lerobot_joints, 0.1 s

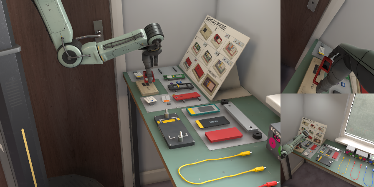R joints 33 7 99 39 -100 -79, 498 -119 62, 2 1 -100, 59 81 2, 75, tips 18 -10 148, 20 116 150, 8 53 80, -13 50 71. Torso joints 721. Camera -404 -1189 667, 55 70 -45, 77 -64 -4
{"j1.pos": 33.2, "j2.pos": 6.9, "j3.pos": 98.7, "j4.pos": 38.9, "j5.pos": -99.9, "j6.pos": -78.6, "grip.pos": 65, "thumb_x.pos": 18.4, "thumb_y.pos": -10.0, "thumb_z.pos": 148.2, "index_x.pos": 20.2, "index_y.pos": 115.7, "index_z.pos": 150.1, "middle_x.pos": 7.8, "middle_y.pos": 53.0, "middle_z.pos": 79.8, "ring_x.pos": -13.2, "ring_y.pos": 49.6, "ring_z.pos": 71.4, "t1.pos": 720.6}

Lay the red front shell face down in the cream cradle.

{"j1.pos": 34.3, "j2.pos": 8.5, "j3.pos": 95.1, "j4.pos": 38.6, "j5.pos": -103.8, "j6.pos": -86.0, "grip.pos": 52, "thumb_x.pos": 18.2, "thumb_y.pos": -5.2, "thumb_z.pos": 149.4, "index_x.pos": 20.4, "index_y.pos": 111.2, "index_z.pos": 150.9, "middle_x.pos": 7.8, "middle_y.pos": 53.0, "middle_z.pos": 79.7, "ring_x.pos": -13.2, "ring_y.pos": 49.7, "ring_z.pos": 71.3, "t1.pos": 720.6}
